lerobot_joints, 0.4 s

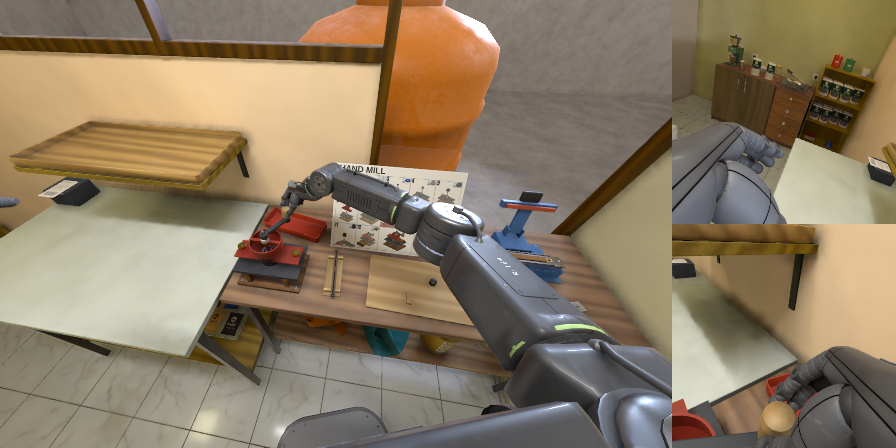R joints 72 12 -77 58 78 -43 38, 656 64 204, -17 51 -84, 97 26 -3, 21, tips 13 20 105, 20 53 105, 5 54 105, -9 36 48, -18 35 44. L joints 13 142 -4 142 -111 78 6, 399 422 481, 79 25 -56, 30 -95 0, 81, tips 13 10 103, 18 -89 104, 3 -89 105, -11 -90 102, -24 -88 86. Torso joints 777. Base. Head -9 46. Camera 134 -10 669, 69 -11 -72, -15 -99 0
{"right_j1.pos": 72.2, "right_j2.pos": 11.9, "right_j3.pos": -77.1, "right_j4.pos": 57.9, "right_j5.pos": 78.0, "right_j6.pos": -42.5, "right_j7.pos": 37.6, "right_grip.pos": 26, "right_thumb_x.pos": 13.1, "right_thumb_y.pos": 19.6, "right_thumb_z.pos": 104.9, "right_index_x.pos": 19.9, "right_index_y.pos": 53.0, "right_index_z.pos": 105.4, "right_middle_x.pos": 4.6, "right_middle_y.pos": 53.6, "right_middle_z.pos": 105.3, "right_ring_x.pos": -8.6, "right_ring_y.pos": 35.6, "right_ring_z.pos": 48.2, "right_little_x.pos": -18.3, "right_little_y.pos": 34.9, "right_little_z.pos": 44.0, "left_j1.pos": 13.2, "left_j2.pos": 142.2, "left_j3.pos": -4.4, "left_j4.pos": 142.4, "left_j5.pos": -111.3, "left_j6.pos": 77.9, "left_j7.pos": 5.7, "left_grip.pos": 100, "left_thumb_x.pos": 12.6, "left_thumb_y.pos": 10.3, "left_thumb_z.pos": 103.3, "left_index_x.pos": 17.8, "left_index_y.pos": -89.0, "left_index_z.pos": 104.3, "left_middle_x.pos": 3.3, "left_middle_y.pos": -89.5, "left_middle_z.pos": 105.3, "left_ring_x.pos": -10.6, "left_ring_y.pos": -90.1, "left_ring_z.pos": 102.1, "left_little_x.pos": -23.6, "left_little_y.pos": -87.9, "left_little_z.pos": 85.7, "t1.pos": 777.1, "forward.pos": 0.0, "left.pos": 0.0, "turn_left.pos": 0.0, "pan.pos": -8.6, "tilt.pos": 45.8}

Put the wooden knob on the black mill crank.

{"right_j1.pos": 70.7, "right_j2.pos": 24.9, "right_j3.pos": -81.1, "right_j4.pos": 82.1, "right_j5.pos": 63.1, "right_j6.pos": -40.5, "right_j7.pos": 58.1, "right_grip.pos": 8, "right_thumb_x.pos": 13.3, "right_thumb_y.pos": 27.6, "right_thumb_z.pos": 103.6, "right_index_x.pos": 19.1, "right_index_y.pos": 50.1, "right_index_z.pos": 104.1, "right_middle_x.pos": 5.2, "right_middle_y.pos": 47.2, "right_middle_z.pos": 102.6, "right_ring_x.pos": -8.7, "right_ring_y.pos": 35.7, "right_ring_z.pos": 47.9, "right_little_x.pos": -18.0, "right_little_y.pos": 35.0, "right_little_z.pos": 44.1, "left_j1.pos": 13.2, "left_j2.pos": 142.2, "left_j3.pos": -4.5, "left_j4.pos": 142.5, "left_j5.pos": -111.3, "left_j6.pos": 77.9, "left_j7.pos": 5.7, "left_grip.pos": 100, "left_thumb_x.pos": 12.6, "left_thumb_y.pos": 10.3, "left_thumb_z.pos": 103.3, "left_index_x.pos": 17.8, "left_index_y.pos": -89.0, "left_index_z.pos": 104.3, "left_middle_x.pos": 3.3, "left_middle_y.pos": -89.5, "left_middle_z.pos": 105.3, "left_ring_x.pos": -10.6, "left_ring_y.pos": -90.1, "left_ring_z.pos": 102.1, "left_little_x.pos": -23.6, "left_little_y.pos": -87.9, "left_little_z.pos": 85.7, "t1.pos": 777.5, "forward.pos": 0.0, "left.pos": 0.1, "turn_left.pos": 0.0, "pan.pos": -8.6, "tilt.pos": 45.8}
